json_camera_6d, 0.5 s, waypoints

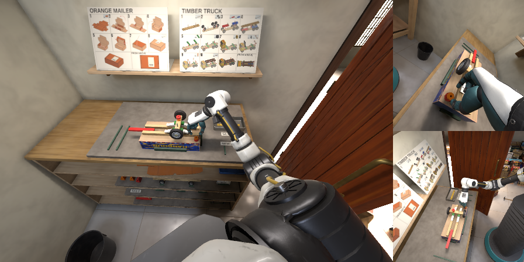R -4 10 735, 0 69 72, -100 -3 3, 19, tips 15 23 124, 15 70 126, 6 43 74, -10 40 66, -21 39 60. Base. Head -33 46. Camera 689, 0 -69 -72
{"arm": {"position": [-0.004, 0.010, 0.735], "rotation": [-0.047, 0.718, -0.694, -0.999, -0.034, 0.033], "gripper": 0.019, "thumb": [0.015, 0.023, 0.124], "index": [0.015, 0.070, 0.126], "middle": [0.006, 0.043, 0.074], "ring": [-0.010, 0.040, 0.066], "little": [-0.021, 0.039, 0.060]}, "base": [0.000, 0.000, 0.000], "head": [-0.567, 0.800]}

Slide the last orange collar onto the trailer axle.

{"arm": {"position": [-0.003, 0.025, 0.754], "rotation": [-0.050, 0.719, -0.693, -0.999, -0.036, 0.035], "gripper": 0.019, "thumb": [0.015, 0.024, 0.124], "index": [0.015, 0.070, 0.126], "middle": [0.006, 0.043, 0.074], "ring": [-0.010, 0.040, 0.065], "little": [-0.021, 0.039, 0.060]}, "base": [0.000, 0.000, 0.000], "head": [-0.566, 0.800]}
